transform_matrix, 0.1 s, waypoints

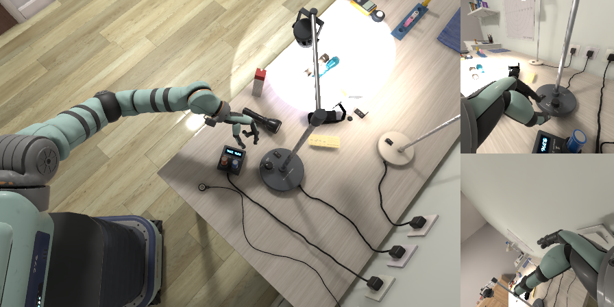R 535 -234 1083, 25 97 7, 97 -25 -4, 81, tips 13 -10 103, 18 89 104, 3 90 105. L 622 342 731, 24 -70 -67, -95 -31 -2, 14, tips 13 -21 104, 12 -58 106, 6 -36 62. Camera 541 48 1546, 3 31 -95, 100 -5 1
right matrix: 0.025 0.968 0.251 0.535 -0.076 -0.248 0.966 -0.234 0.997 -0.043 0.067 1.083; gripper: 0.081; thumb: 0.013 -0.010 0.103; index: 0.018 0.089 0.104; middle: 0.003 0.090 0.105
left matrix: 0.191 -0.951 0.242 0.622 -0.641 -0.308 -0.703 0.342 0.743 -0.021 -0.669 0.731; gripper: 0.014; thumb: 0.013 -0.021 0.104; index: 0.012 -0.058 0.106; middle: 0.006 -0.036 0.062

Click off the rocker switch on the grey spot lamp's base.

right matrix: 0.023 0.968 0.251 0.534 -0.077 -0.248 0.966 -0.235 0.997 -0.042 0.069 1.084
left matrix: 0.211 -0.944 0.253 0.650 -0.655 -0.328 -0.680 0.342 0.726 -0.022 -0.688 0.722; middle: 0.005 -0.036 0.062
